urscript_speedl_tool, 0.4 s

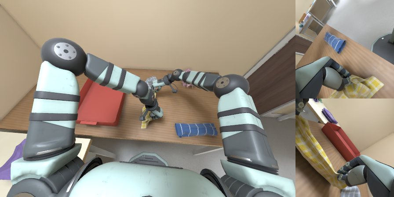R 46 551 444, -21 98 2, -97 -21 7, 0, tips 12 31 105, 20 40 105, 7 42 105, -8 36 47. L 32 551 240, -31 95 3, -95 -31 7, 0, tips 11 -27 104, 16 -38 104, 4 -37 104, -9 -36 47. Base. Head 5 55. Camera 638, 0 82 57, 100 0 0

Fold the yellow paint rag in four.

speedl(in_tool([-0.001, -0.078, 0.048, -0.18, 0.00, -0.01]), a=5) # right
rq_move(255) # right
set_thumb([0.000, 0.000, 0.000]) # right
set_index([0.000, 0.000, 0.000]) # right
set_middle([0.000, 0.000, 0.000]) # right
set_ring([0.000, 0.000, 0.000]) # right
speedl(in_tool([0.001, -0.083, 0.042, -0.25, 0.01, -0.02]), a=5) # left
rq_move(255) # left
set_thumb([0.000, 0.000, 0.000]) # left
set_index([0.000, 0.000, 0.000]) # left
set_middle([0.000, 0.000, 0.000]) # left
set_ring([0.000, 0.000, 0.000]) # left
set_base([0.000, 0.000, 0.000])
set_head([0.00, 0.00])
